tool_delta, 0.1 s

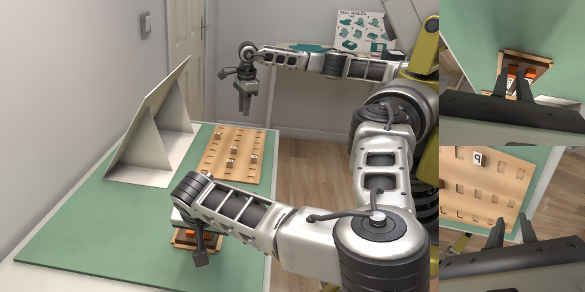R 104 473 1097, 0 100 0, -33 0 94, 29. L -10 515 532, 9 86 50, -98 0 18, 17. Base. Camera 570, 2 49 87, 100 -3 0

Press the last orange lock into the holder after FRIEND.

R500500500500500500501 L504500506500500500483 B500500500
